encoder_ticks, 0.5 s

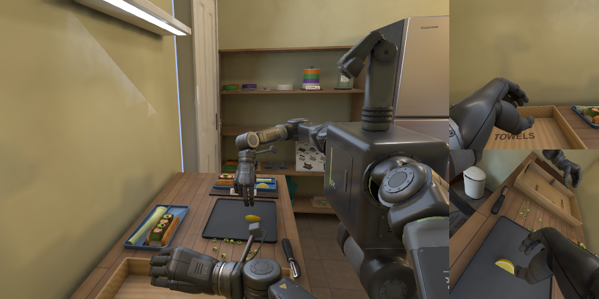R joints 61 83 -64 127 107 -66 -40, 296 -266 951, -9 -9 -99, 19 98 -10, 30, tips 15 25 125, 24 69 125, 6 70 125, -10 40 66, -21 39 59. L joints 42 69 -64 127 -25 -37 129, 487 181 1003, 58 -58 -57, -79 -22 -58, 29, tips 15 -25 125, 21 -69 126, 4 -69 125, -12 -70 121, -27 -72 109. Torso joints 307. Base. Camera 334 699 1404, 6 -96 -26, -100 -5 -2
2745,2990,1314,3490,3260,1300,1598,30,15,25,125,24,69,125,6,70,125,-10,40,66,-21,39,59,2530,2830,1315,3497,1769,1632,3511,29,15,-25,125,21,-69,126,4,-69,125,-12,-70,121,-27,-72,109,307,0,0,2048

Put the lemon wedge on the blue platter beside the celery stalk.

2669,2989,1268,3475,3200,1388,1559,30,15,25,125,24,70,125,6,69,125,-10,40,66,-21,39,59,2530,2830,1315,3497,1769,1632,3511,29,15,-25,125,21,-69,125,4,-68,125,-12,-69,121,-27,-72,109,307,0,0,2048
